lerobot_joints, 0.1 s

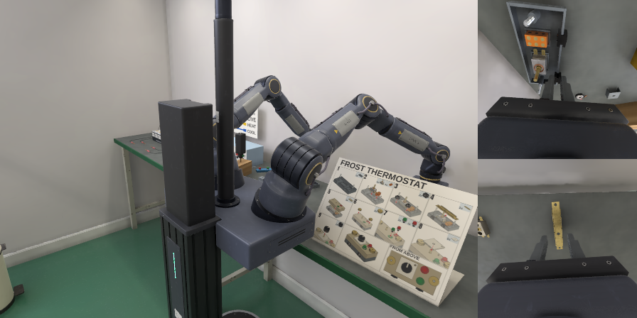R joints -9 75 -62 59 45 62 -41, 607 -355 67, 0 0 -100, 6 -100 0, 40. L joints -4 64 -5 76 -52 46 -71, 596 231 38, 13 32 -94, -93 37 0, 12. Torso joints 583. Base. Camera -571 -732 612, 60 74 -31, 77 -63 0
{"right_j1.pos": -8.5, "right_j2.pos": 74.5, "right_j3.pos": -62.3, "right_j4.pos": 59.0, "right_j5.pos": 45.3, "right_j6.pos": 62.4, "right_j7.pos": -40.7, "right_grip.pos": 36, "left_j1.pos": -4.1, "left_j2.pos": 64.5, "left_j3.pos": -4.8, "left_j4.pos": 76.0, "left_j5.pos": -52.4, "left_j6.pos": 45.6, "left_j7.pos": -71.0, "left_grip.pos": 11, "t1.pos": 582.7, "forward.pos": 0.0, "left.pos": 0.0, "turn_left.pos": 0.0}

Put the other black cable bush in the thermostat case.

{"right_j1.pos": -8.5, "right_j2.pos": 74.5, "right_j3.pos": -62.3, "right_j4.pos": 59.0, "right_j5.pos": 45.3, "right_j6.pos": 62.5, "right_j7.pos": -40.7, "right_grip.pos": 36, "left_j1.pos": -4.0, "left_j2.pos": 64.9, "left_j3.pos": -4.9, "left_j4.pos": 75.8, "left_j5.pos": -52.5, "left_j6.pos": 45.3, "left_j7.pos": -70.8, "left_grip.pos": 8, "t1.pos": 582.7, "forward.pos": 0.1, "left.pos": -0.1, "turn_left.pos": 0.0}
